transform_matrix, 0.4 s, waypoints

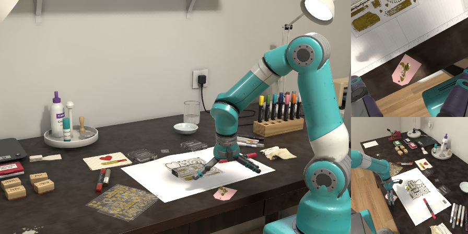R 156 -278 43, -15 -12 -98, -91 40 9, 106, tips 0 -92 101, 10 93 101, -10 93 101. Camera 894 646 581, -50 -82 -29, -86 51 1
matrix: -0.377 -0.913 -0.154 0.156 -0.910 0.396 -0.124 -0.278 0.175 0.093 -0.980 0.043; gripper: 0.106; thumb: 0.000 -0.092 0.101; index: 0.010 0.093 0.101; middle: -0.010 0.093 0.101

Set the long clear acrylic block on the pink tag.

matrix: -0.286 -0.948 -0.139 0.163 -0.910 0.314 -0.272 -0.319 0.301 0.049 -0.952 0.052; thumb: 0.000 -0.082 0.110; index: 0.010 0.080 0.111; middle: -0.010 0.074 0.117
